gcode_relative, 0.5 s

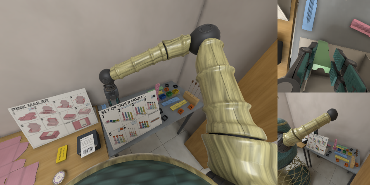R 593 96 212, 1 0 -100, 29 -96 0, 36. Base. Camera 133 -12 721, 73 -11 -67, -15 -99 0

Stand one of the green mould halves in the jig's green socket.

G91 G1 X19.4 Y-27.9 Z25.2 A0.0 B-0.1 C0.0 S29.9
